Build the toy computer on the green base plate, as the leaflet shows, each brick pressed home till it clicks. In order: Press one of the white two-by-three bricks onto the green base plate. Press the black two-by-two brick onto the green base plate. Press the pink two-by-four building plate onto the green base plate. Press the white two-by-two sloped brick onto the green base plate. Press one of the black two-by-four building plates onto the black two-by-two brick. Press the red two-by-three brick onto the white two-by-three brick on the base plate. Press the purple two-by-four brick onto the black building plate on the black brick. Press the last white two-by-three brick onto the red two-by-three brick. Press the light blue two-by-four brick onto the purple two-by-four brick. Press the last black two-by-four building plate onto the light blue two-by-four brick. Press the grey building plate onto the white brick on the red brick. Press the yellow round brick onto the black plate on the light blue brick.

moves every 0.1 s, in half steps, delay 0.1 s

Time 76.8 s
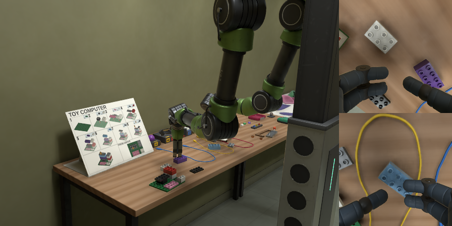C515 R564656703500600500435500424020t500481629i512518631m488518631e608582625 L513653643500600501500499600019t500519629i512482630m488482630e543583545

L526522597500510500500
L516514556500506500500
hold
hold
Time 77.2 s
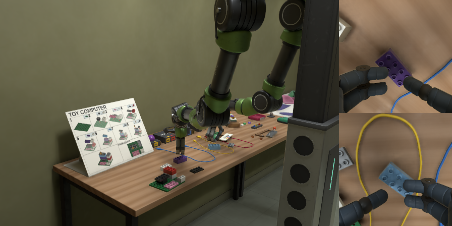C515 R565656703500600500435500424020t500481629i512518631m488518631e608582625 L517656656500600499504501600019t500519630i512482630m488482630e541578558

hold
hold
hold
hold
L498500499
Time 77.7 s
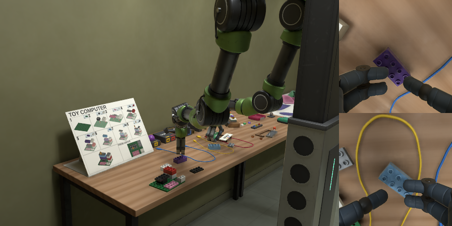C515 R565656703500600500435500424020t500481629i512518631m488518631e608582625 L517656656500600500504500600019t500519630i512482630m488482630e541578558

hold
hold
L499498497
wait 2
L500512496
L500526496
